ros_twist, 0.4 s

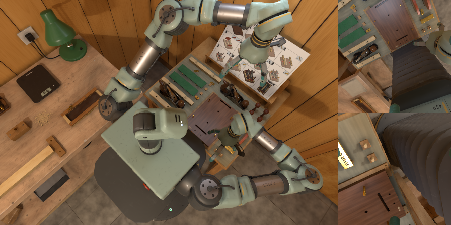R 290 -155 140, -28 4 -96, -61 76 21, 142, tips 0 -82 147, 71 41 147, -71 41 147. L 451 -41 499, 0 0 -100, 0 -100 0, 142, tips 0 82 147, 71 -41 147, -71 -41 147. Base. Camera -53 -159 1153, 28 27 -92, 70 -72 0

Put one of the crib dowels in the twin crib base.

right_twist: {linear: {x: 0.086, y: -0.011, z: 0.002}, angular: {x: -0.06, y: -0.43, z: -0.15}}
right_gripper: {position: 0.142}
right_thumb: {thumb_x: 0.000, thumb_y: 0.000, thumb_z: 0.000}
right_index: {index_x: 0.000, index_y: 0.000, index_z: 0.000}
right_middle: {middle_x: 0.000, middle_y: 0.000, middle_z: 0.000}
left_twist: {linear: {x: 0.000, y: 0.000, z: 0.000}, angular: {x: 0.00, y: 0.00, z: 0.00}}
left_gripper: {position: 0.142}
left_thumb: {thumb_x: 0.000, thumb_y: 0.000, thumb_z: 0.000}
left_index: {index_x: 0.000, index_y: 0.000, index_z: 0.000}
left_middle: {middle_x: 0.000, middle_y: 0.000, middle_z: 0.000}
cmd_vel: {linear: {x: 0.000, y: 0.000}, angular: {z: 0.000}}
